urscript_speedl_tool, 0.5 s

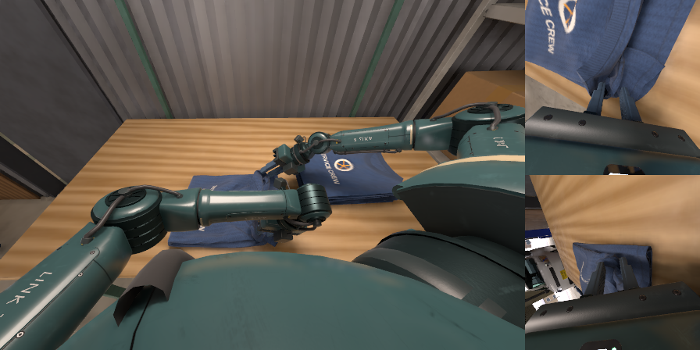R 18 467 426, -72 69 9, 69 71 11, 26. L 6 477 209, -43 90 12, 90 42 8, 27. Base. Head -26 49. Camera 1322, 0 75 66, 100 0 0

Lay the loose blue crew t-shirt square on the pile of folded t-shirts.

speedl(in_tool([0.001, 0.026, -0.041, -0.35, 0.00, 0.00]), a=5) # right
rq_move(173) # right
speedl(in_tool([0.002, 0.037, -0.025, -0.25, 0.00, 0.00]), a=5) # left
rq_move(173) # left
set_base([0.000, 0.000, 0.000])
set_head([0.00, 0.00])
